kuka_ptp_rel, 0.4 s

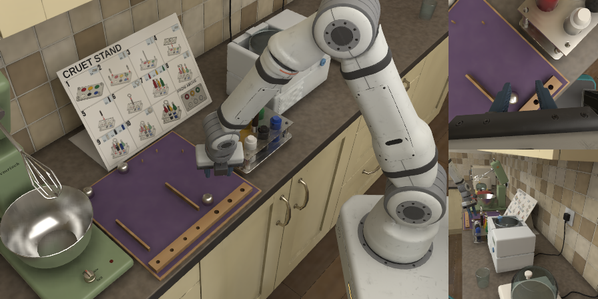R joints 18 25 126 -41 27 101, 464 -201 86, 3 -32 -95, -99 -12 1, 43. Torso joints 580. Base. Camera 450 650 1011, 0 -71 -70, -100 -1 1

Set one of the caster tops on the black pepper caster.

PTP_REL {A1 -5.19, A2 4.67, A3 -3.05, A4 -1.69, A5 2.67, A6 12.97}
